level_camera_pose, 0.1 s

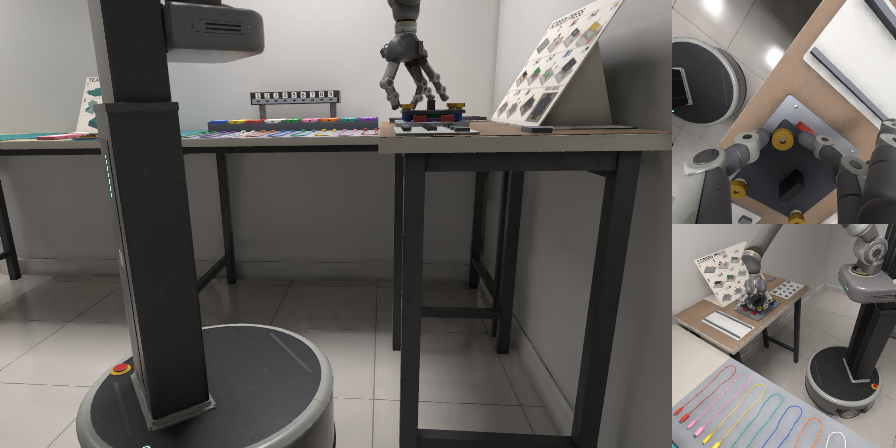R 194 -5 1306, 1 100 1, 87 -1 50, 38, tips 0 -32 175, 30 123 159, 0 30 178, -30 120 161. Base. Camera 909, -1 26 97, 100 2 0
R548499576501600501587499550038t500500500i500500500m500500500r500500500 B500500500

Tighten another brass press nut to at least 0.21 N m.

R549499576501600501585499552038i500502498m500499500r500503497
